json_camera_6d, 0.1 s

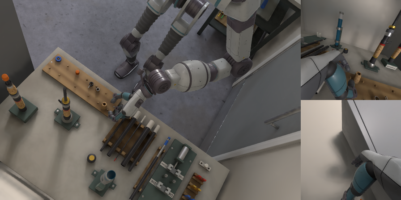R -263 -399 592, 9 99 14, -82 16 -56, 119, tips 21 -14 152, 30 130 154, 6 130 155. L -180 34 1239, -87 8 48, 13 -91 40, 20, tips 24 -30 133, 25 -86 135, 9 -54 93. Camera 1957, 25 -33 -91
{"right": {"position": [-0.263, -0.399, 0.592], "rotation": [0.571, 0.061, -0.818, -0.815, 0.157, -0.558], "gripper": 0.119, "thumb": [0.021, -0.014, 0.152], "index": [0.030, 0.130, 0.154], "middle": [0.006, 0.130, 0.155]}, "left": {"position": [-0.180, 0.034, 1.239], "rotation": [-0.471, -0.411, -0.781, 0.135, -0.908, 0.397], "gripper": 0.020, "thumb": [0.024, -0.030, 0.133], "index": [0.025, -0.086, 0.135], "middle": [0.009, -0.054, 0.093]}}

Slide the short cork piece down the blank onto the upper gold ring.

{"right": {"position": [-0.263, -0.399, 0.592], "rotation": [0.571, 0.061, -0.818, -0.815, 0.157, -0.557], "gripper": 0.119, "thumb": [0.021, -0.014, 0.152], "index": [0.030, 0.130, 0.154], "middle": [0.006, 0.130, 0.155]}, "left": {"position": [-0.192, 0.032, 1.242], "rotation": [-0.471, -0.411, -0.781, 0.135, -0.908, 0.397], "gripper": 0.020, "thumb": [0.024, -0.030, 0.133], "index": [0.025, -0.087, 0.135], "middle": [0.009, -0.054, 0.093]}}
